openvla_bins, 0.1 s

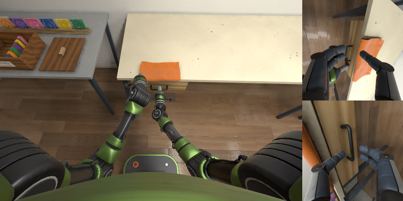R 57 -57 993, 2 -36 93, -2 93 36, 34, tips 0 -26 145, 12 25 147, -12 26 147. L -59 -96 851, -2 -5 100, -4 -100 -5, 34, tips 0 26 145, 12 -25 146, -12 -25 147. Base. Head 0 63. Camera 1602, 0 -45 -89

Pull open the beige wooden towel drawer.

128 126 131 128 128 128 70 128 128 128 128 128 128 128 128 128 128 128 128 128 128 128 70 128 128 128 128 128 128 128 128 128 128 128 128 128 128
